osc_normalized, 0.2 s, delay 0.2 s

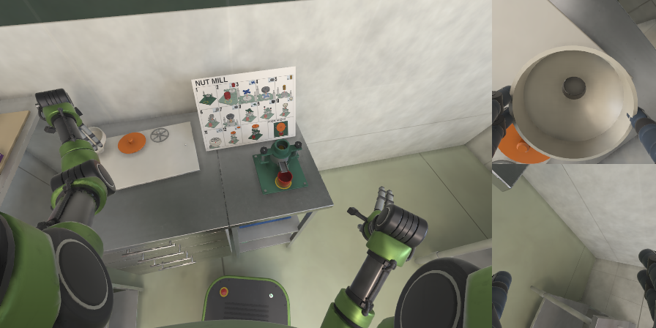R 388 -390 108, 69 -38 -62, 55 -30 78, 126, tips 0 -75 146, 12 74 147, -12 74 147. L 630 690 98, 0 0 -100, 58 81 0, 112, tips 0 64 146, 12 -66 147, -12 -65 147. Base. Camera 104 7 778, 54 4 -84, 7 -100 0

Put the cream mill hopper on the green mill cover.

[0.000, 0.000, 0.000, 0.000, 0.000, 0.000, -1.00, 0.000, 0.000, 0.000, 0.000, 0.000, 0.000, 0.000, 0.000, 0.000, -0.001, 0.002, 0.013, 0.000, 0.000, 0.000, -0.55, 0.000, 0.000, 0.000, 0.000, 0.000, 0.000, 0.000, 0.000, 0.000, 0.000, 0.000, 0.000]
